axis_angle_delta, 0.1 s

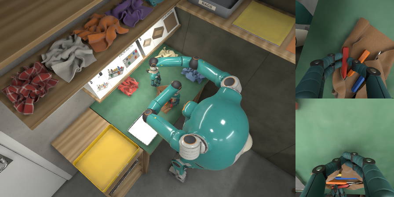R 523 -164 37, -21 6 -98, -1 -100 -6, 0, tips 0 -4 143, 12 3 144, -12 8 146. L 332 -118 23, 0 0 -100, 90 44 0, 9, tips 0 13 146, 12 -13 147, -12 -13 147. Base. Camera 11 637 1422, 30 -41 -86, -79 -61 1

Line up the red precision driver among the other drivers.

right position: 0.0 0.0 0.0; thumb: 0.0 1.0 -0.5; index: 0.0 -0.5 -0.2; middle: 0.0 -1.0 -0.5
left gripper: 0.0; thumb: 0.0 -1.0 -0.4; index: 0.0 0.8 -0.3; middle: 0.0 0.8 -0.3
base: 0.0 0.0 0.0
